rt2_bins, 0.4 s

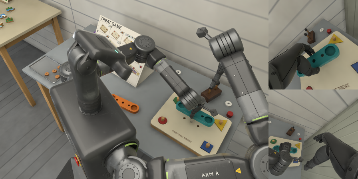R 456 -114 458, 0 0 -100, 100 0 0, 96, tips 15 -12 123, 21 106 124, 4 106 125, -13 107 122, -28 104 102. L 489 -31 122, 0 0 -100, -93 -36 0, 48, tips 15 -14 124, 24 -77 125, 6 -77 125, -10 -42 56, -22 -42 51. Base. Camera -97 -394 1010, 35 55 -76, 85 -53 1

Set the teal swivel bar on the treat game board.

0 128 128 128 128 128 128 0 128 128 128 128 128 128 128 128 128 128 128 128 128 128 128 128 128 97 128 128 128 166 128 128 128 128 128 128 128 128 128 128 128 128 128 128 128 128 128 128
